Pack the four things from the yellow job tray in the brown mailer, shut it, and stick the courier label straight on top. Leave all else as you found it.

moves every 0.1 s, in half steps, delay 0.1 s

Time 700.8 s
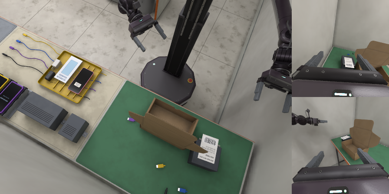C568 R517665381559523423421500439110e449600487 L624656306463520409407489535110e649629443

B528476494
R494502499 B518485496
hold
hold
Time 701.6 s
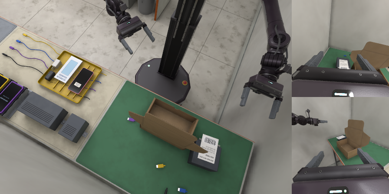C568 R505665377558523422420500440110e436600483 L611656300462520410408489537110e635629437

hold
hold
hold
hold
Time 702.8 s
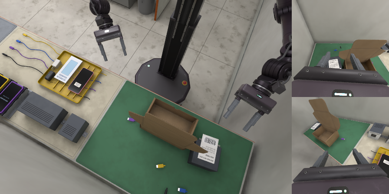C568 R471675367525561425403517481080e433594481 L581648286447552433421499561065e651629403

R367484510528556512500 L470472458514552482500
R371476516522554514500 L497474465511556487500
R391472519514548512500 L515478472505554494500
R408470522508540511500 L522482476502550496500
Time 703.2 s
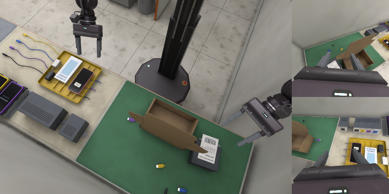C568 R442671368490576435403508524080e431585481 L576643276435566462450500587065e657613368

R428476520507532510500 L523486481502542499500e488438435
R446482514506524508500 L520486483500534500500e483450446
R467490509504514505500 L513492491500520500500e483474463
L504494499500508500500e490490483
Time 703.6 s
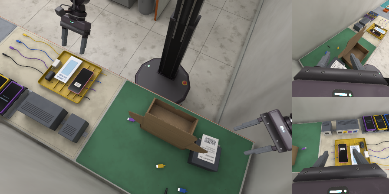C568 R428666372472577443411500545080e431581481 L581640271427567483477500597065e655599354

hold
L499498506
hold
hold
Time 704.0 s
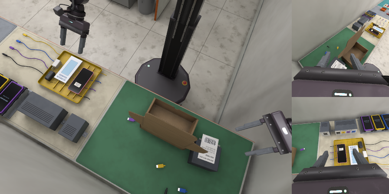C568 R427666372471577444411500546080e431581481 L581640271427567484479500598065e654598353

hold
L498498504
R500498503 L497498507
hold
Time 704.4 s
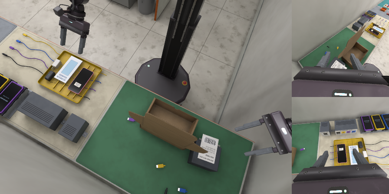C568 R427666372471578444411500546080e431581481 L581640271427567484479500598065e654598353

hold
hold
hold
R501506502e500514497 L500504503e496508495
R501516502e499526498 L500516503e496520495
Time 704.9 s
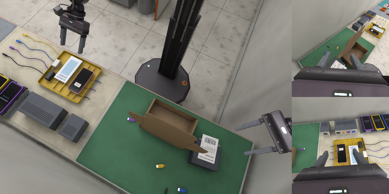C568 R427666372471577444411500546080e431581481 L580640271427567484479500598065e654598353

R500528503e499536498 L502528503e498532497
R500536503e499544498 L501536504e496542498
R500546503e500550497 L501546504e496546498
R500552503e500554497 L501552504e496548498
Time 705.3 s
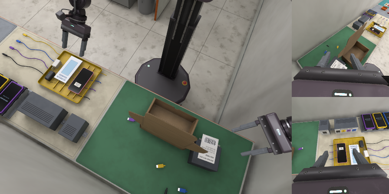C568 R427671372471578444411500546080e431588481 L581645271427567484479500598065e654604353

R500548503e500552497 L500548503e496546498
R502542503e500550497 L500540503e495544496
R501538502e500546497 L501538504e496542498
R501538502e500544497 L501536504e498540497
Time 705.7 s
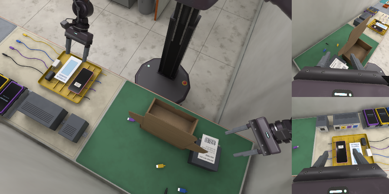C568 R427683372471578444411500546080e431598481 L580657271427567484479500598065e654614353

R500538503e499544498 L501536504e498540497
R500540503e500546500 L501538502e498542497
R500540503e499548498 L500540503e495546496
R500542503e499548498 L501542504e496546498
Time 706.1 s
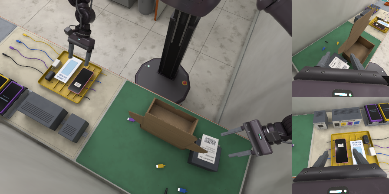C568 R427692372471577444411500545080e431607480 L580666271427567484479500598065e654622353

R502540503e499546498 L501540504e496544498
R502540503e499546498 L500538503e498542497
R500540503e499548498 L500540503e498544497
R498540501e499550498 L501542504e496546498
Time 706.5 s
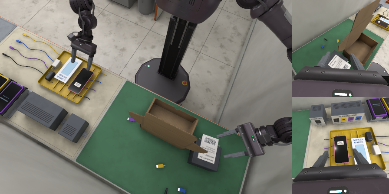C568 R427702372471578444411500546080e431616480 L580675271427567484479500598065e654632353

R500540503e499548498 L502538503e496544498
R500534503e499542498 L502532503e498542497
R501522502e500534500 L500522503e496534495
R501510502 L500510503e496520495
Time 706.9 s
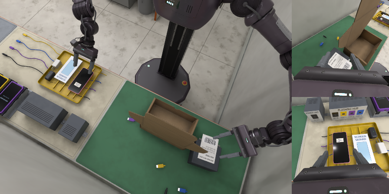C568 R427710372471578444411500546080e431625481 L581684271427567484479500598065e654641353

hold
hold
hold
hold
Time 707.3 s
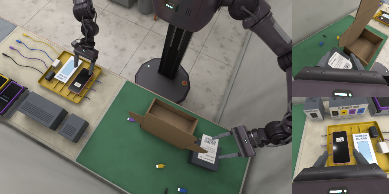C568 R427712372471577444411500545080e431627481 L580685271427567484479500598065e654643353

R495508494500500500503
R489516485
R488522479
R488526479
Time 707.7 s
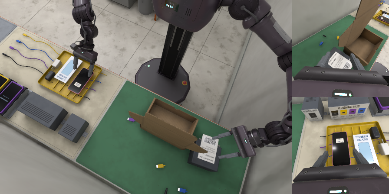C568 R425714369471578444411500545080e431631480 L581686271427567484479500598065e654644353

R489528481500500500503
R490526483
R492522486
R495520489
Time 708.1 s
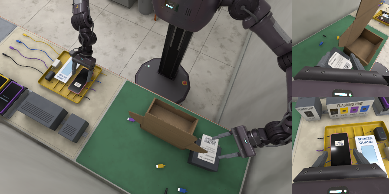C568 R423719365471578444411500545083e431640477 L580686271427567484479500598065e654643353

R495516489
R494514492
hold
R500500500
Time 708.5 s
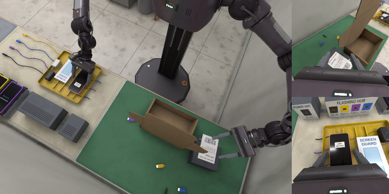C568 R422724362471578444411500545083e432645475 L580686271427567484479500598065e654643353

hold
hold
hold
R500500503
R500500503500500500484
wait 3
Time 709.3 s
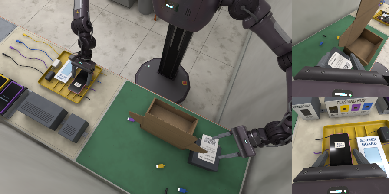C568 R422724362471578444411500545082e432645475 L580686271427567484479500598065e654643353

hold
hold
hold
R501498502500500500494
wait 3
R500498503
R498496504
hold
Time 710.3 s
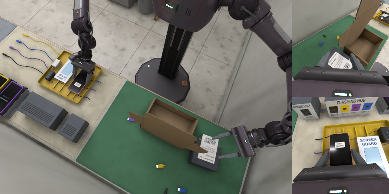C568 R422724362471578444411500545072e432645475 L580686271427567484479500598065e654644353

hold
hold
R503480508
R510462510500498500500
R531446505500488500500 L501498504
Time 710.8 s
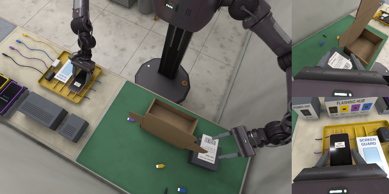C568 R422722363471578444411500546072e432644475 L580686271427567484479500598065e654643353

R556436492500476500500
R585444474500464500500
R604458457500454500500
R614462450499448498500
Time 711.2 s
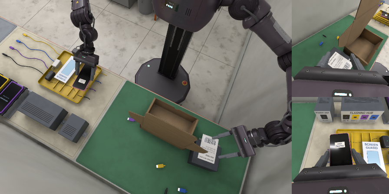C568 R433710360481578440404499530072e431639476 L580686271427567484479500598065e654643353

R614462450499446498500
R615464451500448500500
R617466453500450500500
R615470451499452498500
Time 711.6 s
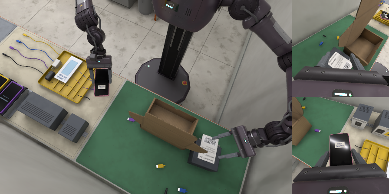C568 R459702349506578438400500490072e431650464 L580686271427567484479500598065e654644353

R611476449499454498500
R611484445500456500500
R608492442500460500500
R607496440499464498500
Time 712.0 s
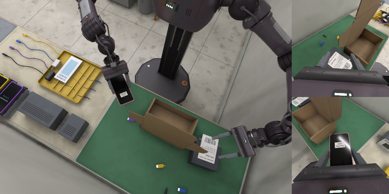C568 R484698337528578444410500456072e435659442 L580686271427567484479500598065e654643353

R606498441499466498500
R603500441498466501500
R603500441498466501500
R604500440499466498500
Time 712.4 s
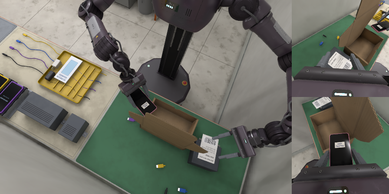C568 R508698323542578454426500433072e445662418 L581686271427567484479500598065e655643353

R603500441499468498500
R592500446500470500500
R581500454500474500500
R560498467497480500500
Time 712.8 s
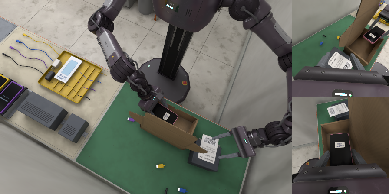C568 R530699309552578466445500416072e460657397 L581686271427567484479500598065e655643353

R536498481497488500500
R514496492
hold
hold
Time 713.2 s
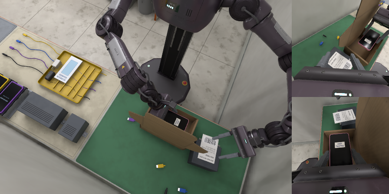C568 R540699303556578471455500411072e468652390 L581686271427567484479500598065e655643353

hold
R500498503
hold
R500506503
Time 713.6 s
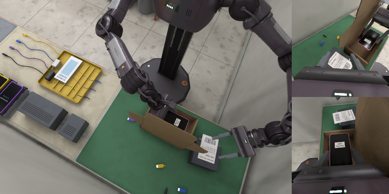C568 R540699303556578471454500411072e468652390 L581686271427567484479500598065e655643353

R501520502
R503540500
R506558498
R508568497
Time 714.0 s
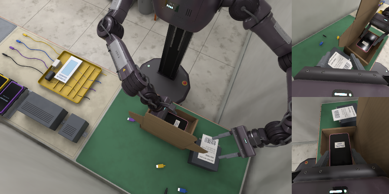C568 R540706303556578471454500411072e469654390 L580686271427567484479500598065e655643353

R509570499
R507562500
R503546500
R500532503
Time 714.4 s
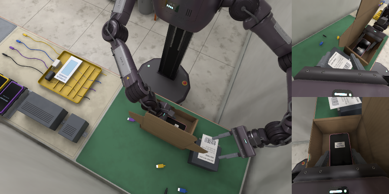C568 R542721301556578471454500411072e474658390 L580686271427567484479500598065e655643353

R498520504
R500510503
R500504503
hold
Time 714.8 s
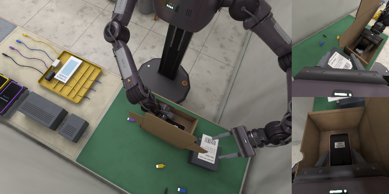C568 R542725301556578471454500411072e476659390 L580686271427567484479500598065e655643353

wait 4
R498496504
hold
hold
hold
R498496504500500500510
hold
hold
R501498504
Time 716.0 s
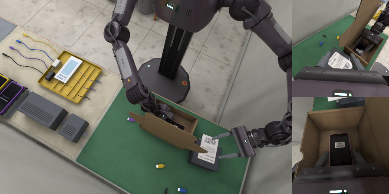C568 R542725301556578471454500411072e475659390 L580686271427567484479500598065e655643353

hold
hold
hold
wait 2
R500480503e506498498
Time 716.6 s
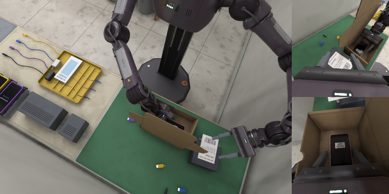C568 R542725302556578471454500411082e476659390 L581686271427567484479500598065e655643353

R498456504
R498430504
R492412506
R468410521499508498500
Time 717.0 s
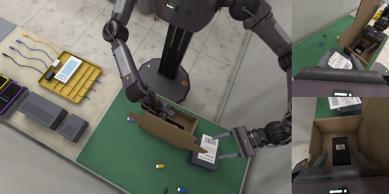C568 R542719302556578471454500411082e474658390 L581686271427567484479500598065e655643353

R438426537499516498500
R411456551502522499500
R397480559502526499500e427528577
R392496563499528498500
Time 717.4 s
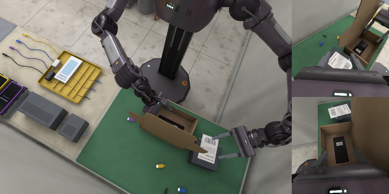C568 R533702306553577466447499415082e460657398 L581686271427567484479500598065e655643353

R394498562499528498500
R393496560500528500500
R393494560500528500500
R394496562499528498500
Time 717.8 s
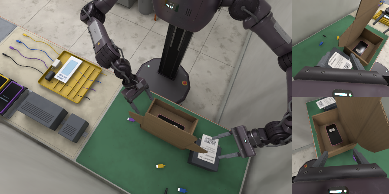C568 R506700321544577454428499431082e444662419 L580686271427567484479500598065e654643353

R392496563499528498500
R391496561500528500500
R393496560500528500500
R394496562499530498500
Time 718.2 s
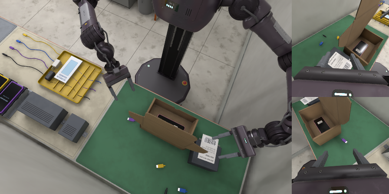C568 R482699335533577445414499448082e434658442 L580686271427567484479500598065e654643353

R394498564499530498500
R393504567500532500500
R395510570500536500500
R399518572499538498500
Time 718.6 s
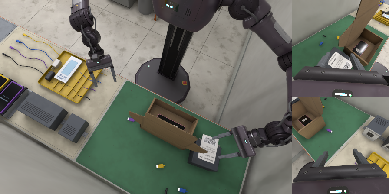C568 R458699349519576438405500470082e430647465 L580686271427567484479500598065e654643353

R401522574497542500500
R402526576498542501500
R403526577498544501500
R401526578498544501500
